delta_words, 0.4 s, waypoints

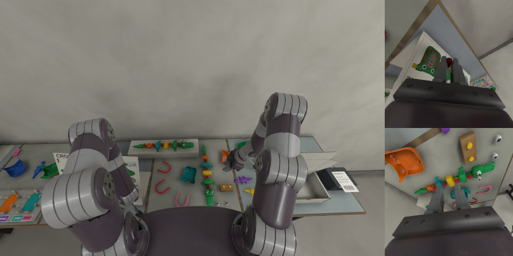R 184 759 376, -38 92 8, -18 1 -98, 29. L -326 790 192, -38 92 6, -71 -25 -66, 15. Base. Head -2 49. Camera 900, 0 76 65, 100 0 0

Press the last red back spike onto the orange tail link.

R right 2 up 1 near 1 L right 103 up 7 away 15 tipnear 3 cw 3 tipright 2 close 15 B500500500
